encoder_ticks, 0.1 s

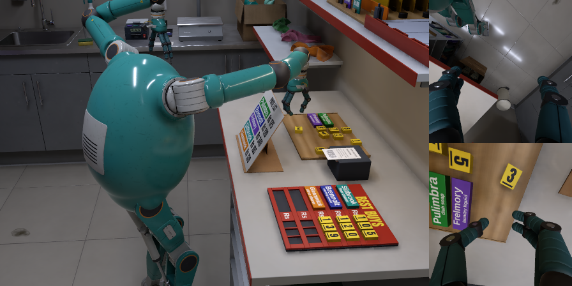R joints 100 33 -81 47 -82 86 49, 621 -134 73, 0 1 -100, -97 26 0, 40, tips 0 -29 146, 12 28 147, -12 28 146. L joints 154 113 -112 127 -60 107 136, 266 363 273, -1 0 -100, -3 100 0, 126, tips 0 75 145, 12 -74 147, -12 -74 147. Torso joints 473. Base. Camera -686 -1347 822, 52 72 -46, 81 -59 -1
3182,2423,1121,2579,1117,3025,2604,40,0,-29,146,12,28,147,-12,28,146,3797,3334,777,3492,1371,3267,3598,126,0,75,145,12,-74,147,-12,-74,147,473,0,0,2048

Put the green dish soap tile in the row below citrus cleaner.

3182,2415,1121,2565,1117,3027,2598,40,0,-28,145,12,28,147,-12,28,146,3795,3334,775,3488,1368,3265,3592,126,0,75,145,12,-74,147,-12,-74,147,473,16,19,2022
